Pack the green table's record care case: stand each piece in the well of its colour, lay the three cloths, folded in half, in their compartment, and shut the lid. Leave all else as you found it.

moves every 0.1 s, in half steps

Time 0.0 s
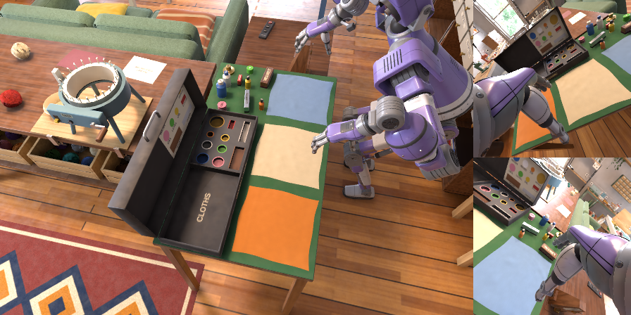C557 R564718509500600500401500517096t515488623i521606624m504606625r487607622e588675580 L568723401500600500598500482096t515512623i521394624m504394625r487393622e644725386

hold
B500501500
B500504500
B500508500
B501513500
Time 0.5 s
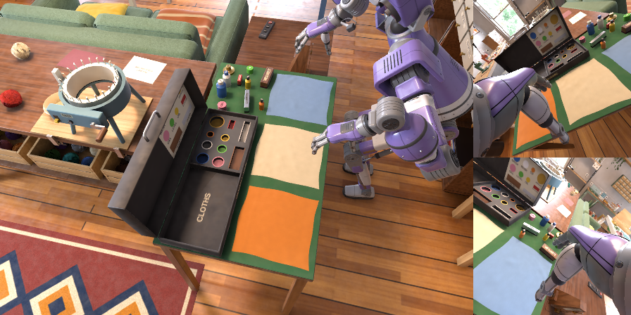C557 R564718508500600499401500517096t515488623i521606624m504606625r487607622e588675579 L568723400500600500598500482096t515512623i521394624m504394625r487393622e644725384

B501517500
B501521500
B500525500
B501528500
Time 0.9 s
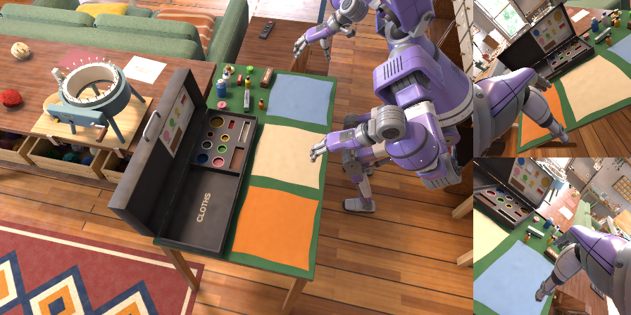C557 R562718500500600499401500517096t515488623i521606624m504606625r487607622e586675571 L566723392500600500598500482096t515512623i521394624m504394625r487393622e642725376

B501531500
B501533500
B501535499
B501537499
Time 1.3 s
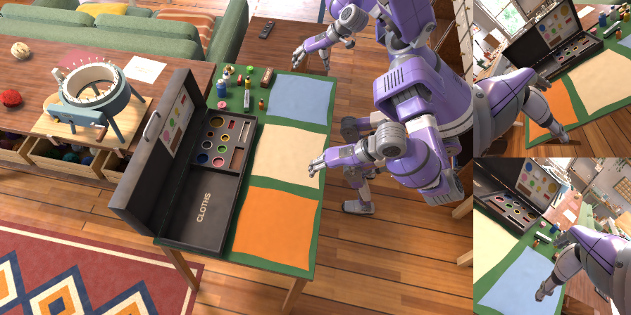C557 R559718486500600500401500517096t515488623i521606624m504606625r487607622e584675557 L563723378500600500598500482096t515512623i521394624m504394625r487393622e639725363

B501539500
B502540500
B502540500
B501539500
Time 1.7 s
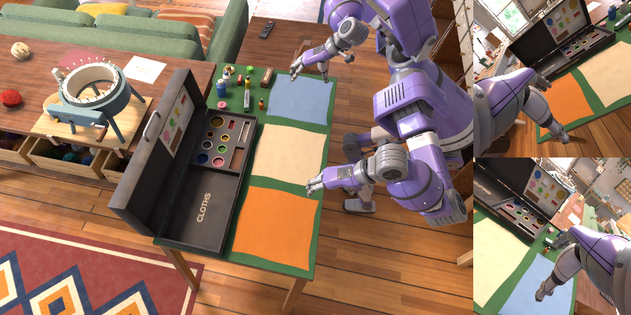C557 R555718470500600500401500517096t515488623i521606624m504606625r487607622e580675541 L559723362500600500598500482096t515512623i521394624m504394625r487393622e635725347

B501539500
B501537500
B501535500
B501534500
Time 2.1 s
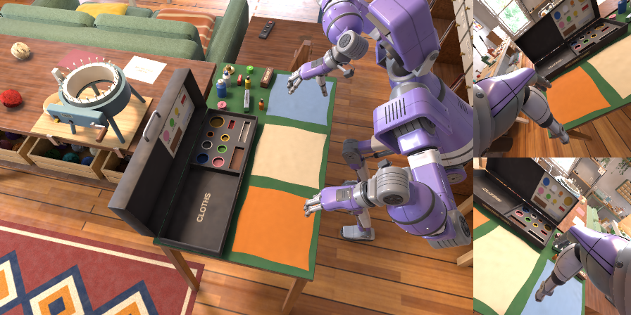C557 R552718454500600500401500517096t515488623i521606624m504606625r487607622e577675526 L556723347500600500598500482096t515512623i521394624m504394625r487393622e632725331

B501532499
B501528499
B501525500
B501521500
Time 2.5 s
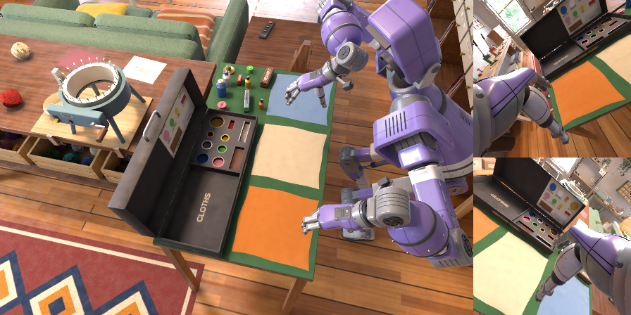C557 R550718442500600500402500517096t515488623i521606624m504606625r487607622e574675514 L553723335500600500598500482096t515512623i521394624m504394625r487393622e629725319

B501518500
B501514500
B500510500
B500505500
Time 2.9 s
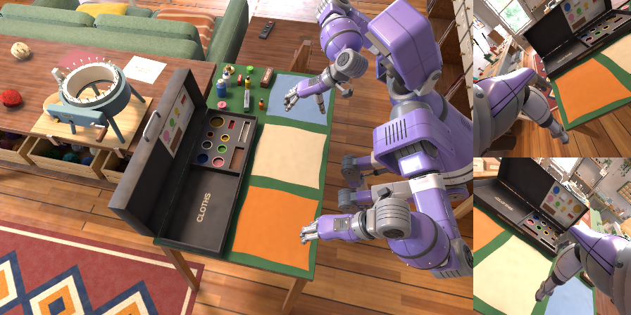C557 R548718436500600500402500517096t515488623i521606624m504606625r487607622e573675508 L552723329500600500598500482096t515512623i521394624m504394625r487393622e628725313

B501503500
B504506500
B509514500
B514522500
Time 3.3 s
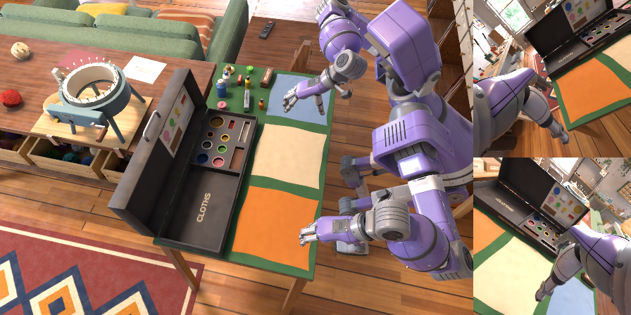C557 R547718434500600499402500517096t515488623i521606624m504606625r487607622e571675505 L550723327500600500598500482096t515512623i521394624m504394625r487393622e626725311

B517528500
B520531500
B521534500
B521534500
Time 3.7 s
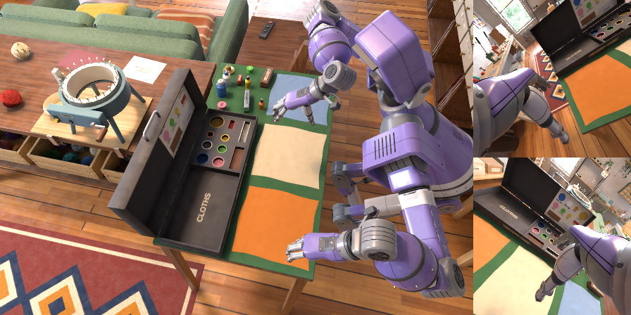C557 R536718423500600499402500517096t515488623i521606624m504606625r487607622e561675494 L540723316500600500598500482096t515512623i521394624m504394625r487393622e616725300

B519531500
B517526500
B513520500
B508512500
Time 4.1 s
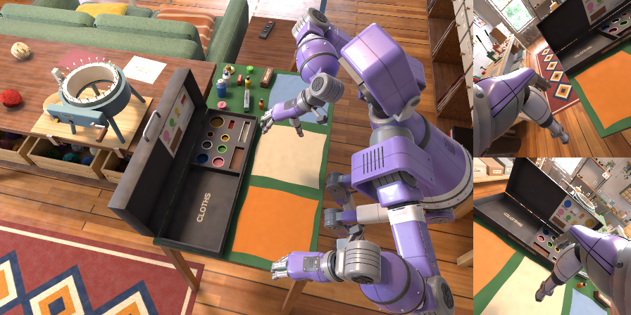C557 R527718413500600500402500517096t515488623i521606624m504606625r487607622e552675484 L530723305500600500598500482096t515512623i521394624m504394625r487393622e607725290

hold
hold
hold
hold
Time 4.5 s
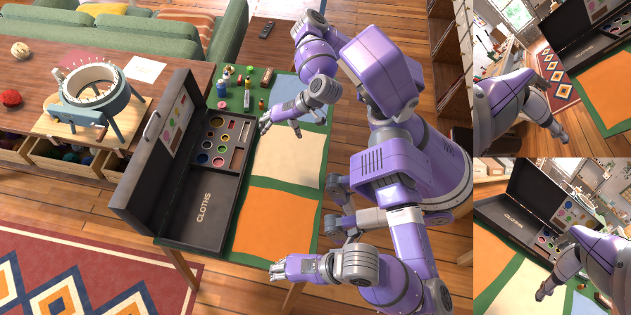C557 R527718412500600500402500517096t515488623i521606624m504606625r487607622e551675484 L530723305500600500598500482096t515512623i521394624m504394625r487393622e606725289

hold
hold
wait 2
Rr500498500
Ri501500500m501500500r500475500
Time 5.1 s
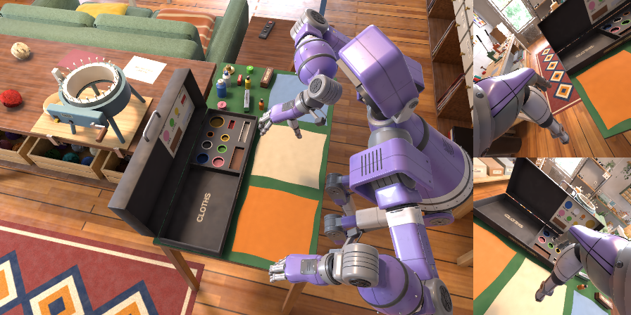C557 R526718412500600500402500517096t515488623i521606624m504606625r487605622e551675483 L530723305500600500598500482096t515512623i521394624m504394625r487393622e606725289

Ri502500500m502500500r501445484
Rr502440459
Ri502500500r503460446
Rr502487462
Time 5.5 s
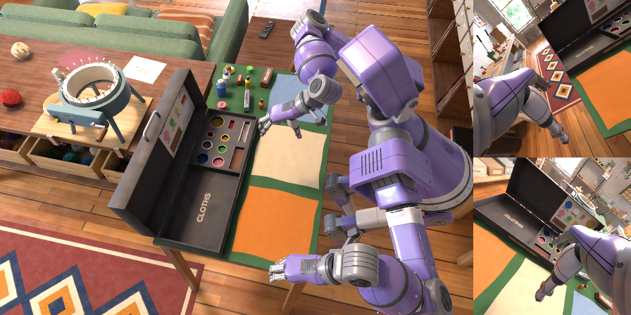C557 R526718412500600500402500517096t515488623i523605624m506606625r490541576e551675483 L530723305500600500598500482096t515512623i521394624m504394625r487393622e606725289

Rr501498482
Rr500500495
R498502504t500503501i500494501m500497500r500499497
R497506516t500509501i500488501m500491500
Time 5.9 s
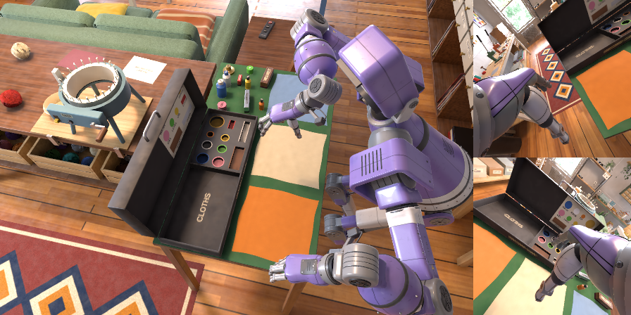C557 R526719413500600500402500517096t515489623i524602625m506605625r490540566e551675484 L530723305500600500598500482096t515512623i521394624m504394625r487393622e606725289

R494510533t500512501i500486501m500488500
R493516551500502500500t500511501i500488500m500488500
R491522566t500511500i500489500m500488500
R488526578t500512500i500489500m500488500
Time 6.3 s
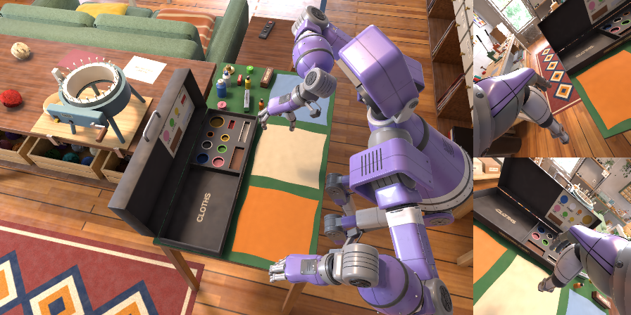C557 R524722424500600500402500518069t515503625i524586626m506589625r490540566e553679493 L530723305500600500598500482096t515512623i521394624m504394625r487393622e606725289

R485528585500502500500t500511500i500489500m501488500
R486530588t500511500i500496500m501489500
R487530590t500503500i500496500m500495500
R486528588500502500500t500503500m500496500
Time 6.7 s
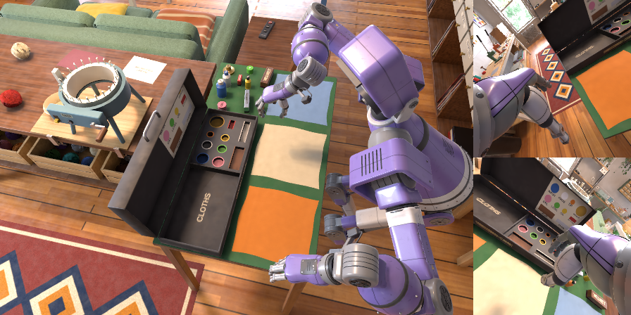C557 R521728442500600499402500519049t515514625i524578626m506578625r490540566e561687510 L530723305500600500598500482096t515512623i521394624m504394625r487393622e606725289

R486530588t500503500e556530566
R486530588t500499500m500499500
R487528588502502501500t500507499i500496499m500496499r500500499
R487530590t500502500i500499500m500499500r500501500
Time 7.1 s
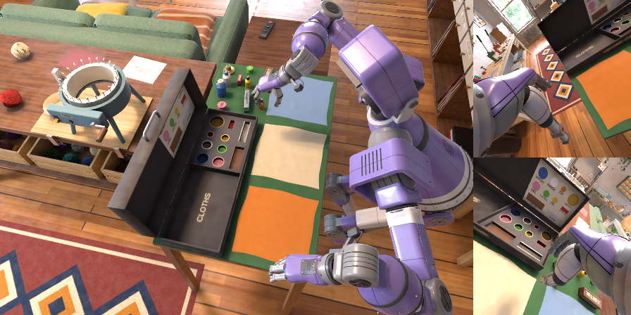C557 R518735461500600500402500520043t515517624i524575625m506575625r490540566e573694523 L530723305500600500598500482096t515512623i521394624m504394625r487393622e606725289

R486528588500504500500t500507499i500497499m500497499
R486530588t500499500i500502500m500502500r500500501
R486532586
R488536578
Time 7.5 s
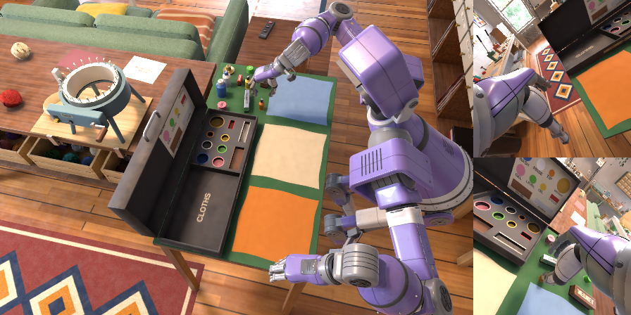C557 R515741479500600499402500522043t515518624i524576625m506576625r490540566e586701532 L530723305500600500598500482096t515512623i521394624m504394625r487393622e606725289

R490538563500502500500
R494542539
R496544520
R499538506e507504503
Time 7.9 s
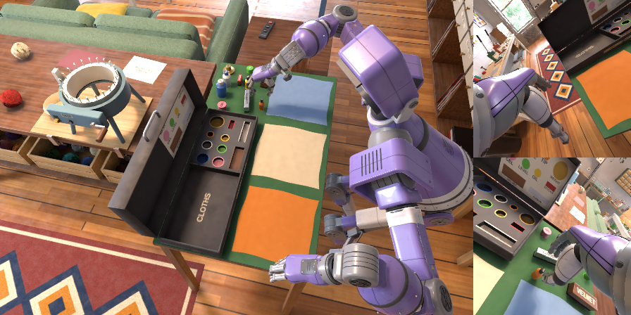C557 R514750487500600499403500523044t515518624i524576625m506577625r490540566e592706535 L530723305500600500598500482096t515512623i521394624m504394625r487393622e606725289

R500526500e502502501
R500512500
hold
hold
hold
